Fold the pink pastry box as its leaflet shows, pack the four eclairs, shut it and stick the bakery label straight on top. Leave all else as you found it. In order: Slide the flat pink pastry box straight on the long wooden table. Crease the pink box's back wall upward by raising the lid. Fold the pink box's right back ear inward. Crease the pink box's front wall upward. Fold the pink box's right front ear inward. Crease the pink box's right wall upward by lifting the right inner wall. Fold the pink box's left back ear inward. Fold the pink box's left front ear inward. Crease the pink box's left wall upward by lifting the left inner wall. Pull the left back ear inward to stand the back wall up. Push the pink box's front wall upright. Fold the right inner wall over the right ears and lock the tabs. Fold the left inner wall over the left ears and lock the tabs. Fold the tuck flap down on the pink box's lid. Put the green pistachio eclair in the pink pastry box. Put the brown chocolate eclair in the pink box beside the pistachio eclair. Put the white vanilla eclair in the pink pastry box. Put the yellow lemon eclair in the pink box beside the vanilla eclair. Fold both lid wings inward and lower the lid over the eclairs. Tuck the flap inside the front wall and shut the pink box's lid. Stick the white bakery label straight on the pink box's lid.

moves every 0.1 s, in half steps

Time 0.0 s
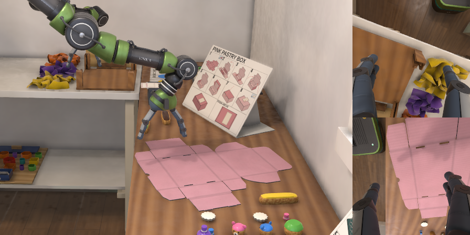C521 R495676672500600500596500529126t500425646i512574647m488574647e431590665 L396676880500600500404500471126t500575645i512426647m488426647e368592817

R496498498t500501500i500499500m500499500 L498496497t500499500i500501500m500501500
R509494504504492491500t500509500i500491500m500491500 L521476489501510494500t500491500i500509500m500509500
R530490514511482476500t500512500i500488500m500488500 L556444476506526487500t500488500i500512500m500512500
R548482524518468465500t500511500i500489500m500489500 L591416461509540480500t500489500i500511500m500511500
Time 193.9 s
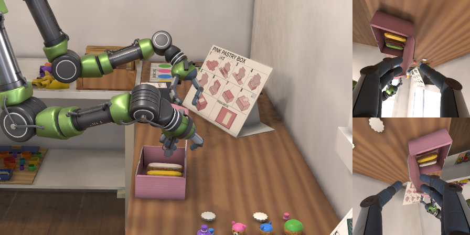C521 R511654600515572568404495527034t500473646i512525646m488525647e404634590 L514654692510572431598505519034t500526646i512475646m488475647e408632713

hold
L498500501
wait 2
R496498500 L497500502
hold
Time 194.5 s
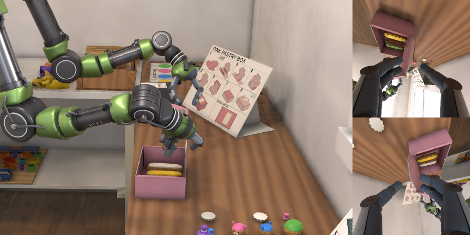C521 R511654600515572568404495526034t500473646i512525646m488525647e404634589 L514654692510572431598505519034t500526646i512475646m488475647e408632713

hold
hold
hold
R500510512t500503499i500499500m500499500 L500508493t500498499i500501500m500502499
R501518521499500498500t500510497i500494498m500494498 L501518483501500497500t500491497i500506498m500507498
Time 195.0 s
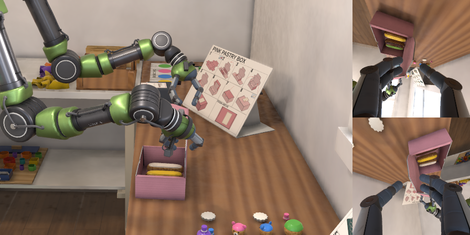C521 R511654601515572568404495527033t500475645i512524646m488525646e404634590 L514655692510572431598505519033t500525645i512475646m488476647e408632713

R504528528t500503499i500499500m500498500 L503526475t500497499i500502499m500502499
R503530531501500497500t500508498i500494499m500494499 L502530473t500492498i500506499m500506499
R504532533501500497500t500500501i500499501m500499501 L502530470501500497500t500501502i500501501m500501501
R504532533t500502502i500497501m500497501 L502532470t500499501i500502501m500503501
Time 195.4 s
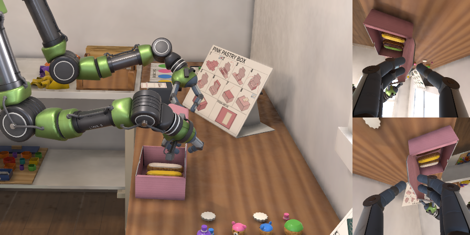C521 R512659606516571568404496526022t500481644i512520646m488520646e403635591 L515660688511572431598504519022t500519644i512480646m488481646e407632711

R504532533t500500501i500499500m500499500 L503532467t500502501i500499501m500499501
R505530530t500510497i500492498m500492498 L504530469t500492498i500506499m500506499
R502520522t500503499i500498499m500498499 L502522477t500499500i500502500m500501500
Rt500507498i500495499m500495499 L500512488t500496499i500504499m500504499
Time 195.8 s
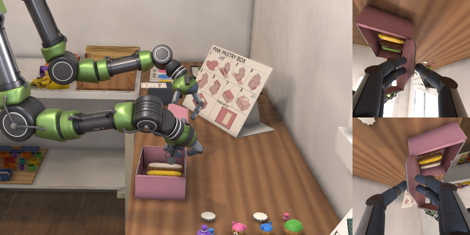C521 R513664610516571568404496526013t500486644i512516645m488516645e402635592 L516664683511572431598503519017t500517644i512483646m488483646e407633710

Rt500495502i500502501m500502501 Lt500503502i500500501m500499501
R498500501t500500502i500499502m500499502 Lt500498501i500503500m500503500
Rt500501501i500498501m500498501 Li500503501m500504501
Rt500503501m500496501 Lt500495500i500504500m500505500
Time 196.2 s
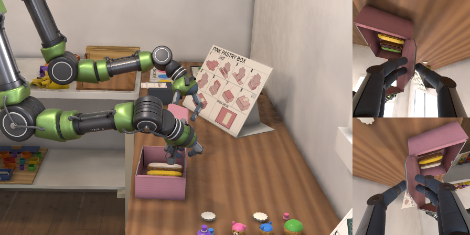C521 R513664611516571568404496526012t500486645i512515647m488515647e402635592 L516665683511572431598503519013t500516645i512485646m488486647e407633710

Rt500505500i500495500m500495500 Lt500495500i500504500m500505500
Rt500504500i500495500m500495500 Lt500495500i500505500m500505500
Rt500505500i500495500m500494500 Lt500495500i500505500m500505500
Rt500501500i500495500m500494500 Lt500495500i500505500m500501500
